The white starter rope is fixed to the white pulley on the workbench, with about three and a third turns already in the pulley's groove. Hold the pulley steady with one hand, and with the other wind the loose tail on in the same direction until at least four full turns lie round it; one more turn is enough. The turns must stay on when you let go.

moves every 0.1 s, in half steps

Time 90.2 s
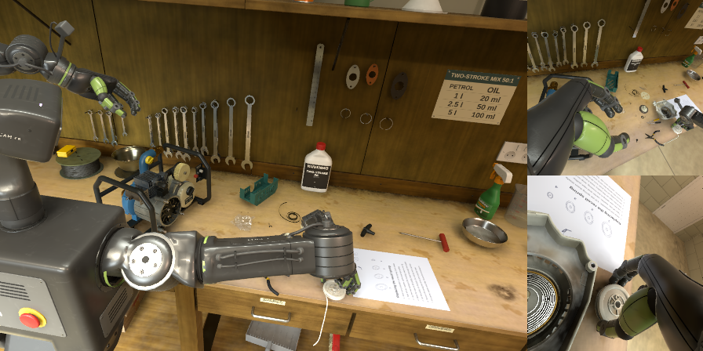C530 R570685414493600495593505464059t515507624i524578626m506584626r490542559l479540554e539600358 L423566437571565473475489404032t515476625i523430626m506430625r490460566l479461560e310549401

Rt500498500i500509500m500504500r500500502l500499503
Rt500493500i500515500m500510500l500499504
Rt500491500m500511500r500500502l500499504
Ri500512499r500500502
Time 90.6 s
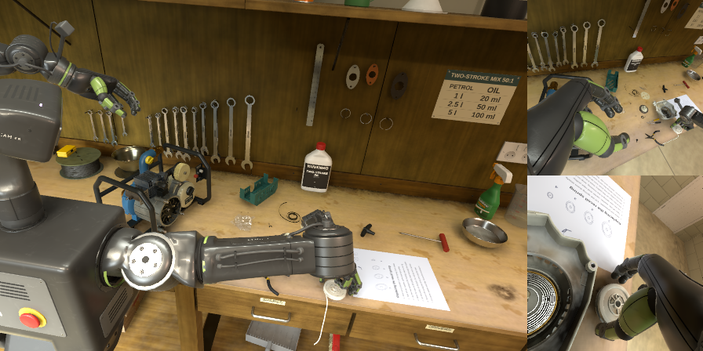C530 R570685414493600495593505464076t515501624i524592626m506593626r490542562l478539558e539600358 L423566437571565473475489404032t515476625i523430626m506430625r490460566l479461560e310549401

Ri500506500r500500502
Ri500503500r500500502
Ri500499500
Rr500499501
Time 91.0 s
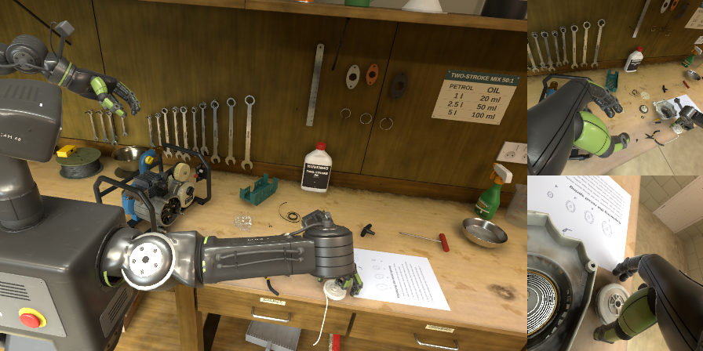C530 R570685414493600495593505464084t515497624i524597625m506595626r490541564l478539559e539600358 L423566437571565473475489404032t515476625i523430626m506430625r490460566l479461560e310549401

Rr500499501
hold
Rr500499501
R498488499r500500501
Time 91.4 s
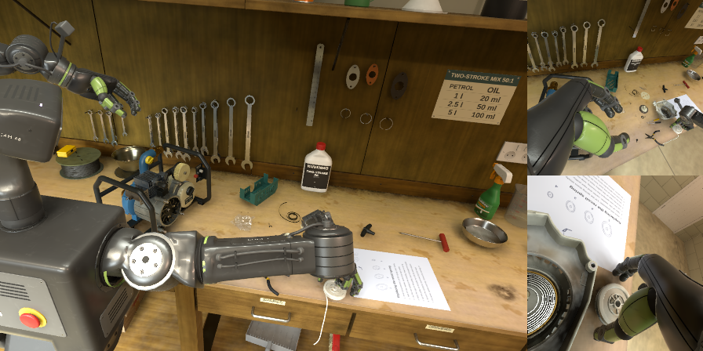C530 R570685414492600495593505464083t515497624i524596625m506595626r490540565l478539559e539600358 L423566437571565473475489404032t515476625i523430626m506430625r490460566l479461560e310549401

R498474499
R496454495503500500500
R497438490506500499500
R495434481511500499500
